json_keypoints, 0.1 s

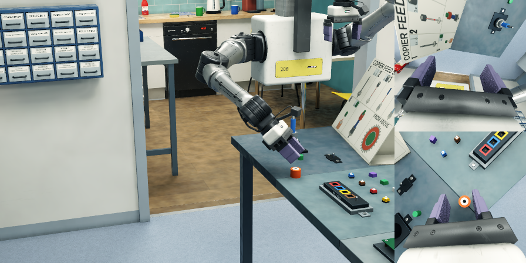R 738 -300 71, 42 57 -71, 80 -60 -1, 48. L 449 -9 367, 0 0 -100, 0 -100 0, 94. Camera 2147 -939 620, -93 22 -30, 24 97 -3
{"right": {"points": [687.6, -368.7, 156.1, 710.3, -279.8, 71.6, 764.9, -320.2, 71.1]}, "left": {"points": [448.6, -9.0, 486.6, 448.8, -65.8, 366.5, 448.8, 48.2, 366.7]}}

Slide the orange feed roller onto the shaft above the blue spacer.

{"right": {"points": [692.6, -366.9, 150.6, 715.8, -278.3, 65.9, 770.2, -318.8, 65.6]}, "left": {"points": [448.5, -9.2, 486.6, 448.5, -66.2, 366.6, 448.6, 47.8, 366.6]}}
